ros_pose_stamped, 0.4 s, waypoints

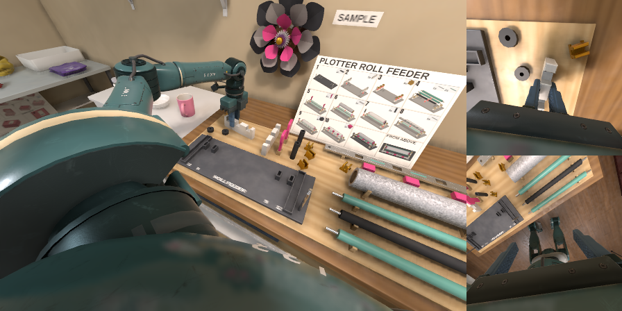R 348 -52 1237, 0 0 -100, 0 -100 0, 110. L 468 516 895, 0 0 -100, 99 15 0, 18. Base. Head 50 45. Camera 82 62 1296, 45 54 -71, 77 -64 0
right_pose: {position: {x: 0.3482, y: -0.0524, z: 1.2369}, orientation: {x: -1.000, y: 0.000, z: 0.000, w: 0.000}}
right_gripper: {position: 0.1100}
left_pose: {position: {x: 0.4680, y: 0.5162, z: 0.8946}, orientation: {x: -0.652, y: -0.759, z: 0.002, w: 0.002}}
left_gripper: {position: 0.0177}
base: {forward: 0.0000, left: 0.0000, turn_left: 0.000}
head: {pan: 0.873, tilt: 0.787}

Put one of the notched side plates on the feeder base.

left_pose: {position: {x: 0.4673, y: 0.5154, z: 0.9106}, orientation: {x: -0.655, y: -0.756, z: 0.002, w: 0.002}}
left_gripper: {position: 0.0000}
head: {pan: 0.870, tilt: 0.785}
